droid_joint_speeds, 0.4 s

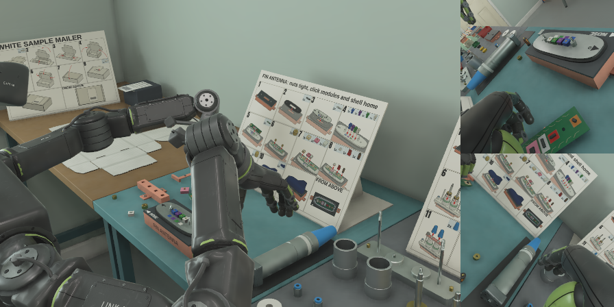R joints 109 72 -73 121 -90 88 -139, 410 -275 152, 0 1 -100, 98 18 1, 96, tips 15 -12 123, 21 106 124, 4 106 125, -13 107 122, -28 104 102. L joints 93 17 -85 44 125 -92 -80, 564 85 20, -2 -1 -100, 35 94 -1, 30, tips 16 -16 107, 16 -78 108, 6 -43 74, -10 -40 66, -22 -39 60. Torso joints 229. Base. Camera -93 -928 641, 53 75 -40, 80 -59 -6

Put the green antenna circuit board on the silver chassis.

[0.00, 0.00, 0.00, 0.00, 0.00, 0.00, 0.00, 0.00, 0.000, 0.000, 0.000, 0.000, 0.000, 0.000, 0.000, 0.000, 0.000, 0.000, 0.000, 0.000, 0.000, 0.000, 0.000, 0.01, 0.03, -0.10, 0.06, 0.06, 0.07, -0.02, 0.68, 0.000, 0.000, 0.000, 0.000, 0.000, 0.000, 0.000, 0.000, 0.000, 0.000, 0.000, 0.000, 0.000, 0.000, 0.000, -0.001, 0.000, 0.000, 0.000]
